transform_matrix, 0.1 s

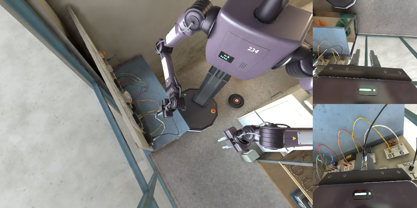R 432 -197 187, 29 -37 -89, 78 62 0, 11. L 407 198 284, 26 -14 -96, 48 88 0, 30. Base. Camera 632 -44 1125, -24 -21 -95, -56 83 -4
right matrix: -0.552 0.783 0.288 0.432 0.692 0.623 -0.365 -0.197 -0.465 -0.002 -0.885 0.187; gripper: 0.011
left matrix: -0.839 0.479 0.256 0.407 0.458 0.878 -0.142 0.198 -0.293 -0.002 -0.956 0.284; gripper: 0.030
base: 0.000 0.000 0.000

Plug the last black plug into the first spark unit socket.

right matrix: -0.714 0.581 0.392 0.465 0.512 0.814 -0.275 -0.205 -0.478 0.004 -0.878 0.208; gripper: 0.000
left matrix: -0.839 0.479 0.257 0.407 0.458 0.878 -0.141 0.198 -0.292 0.000 -0.956 0.284
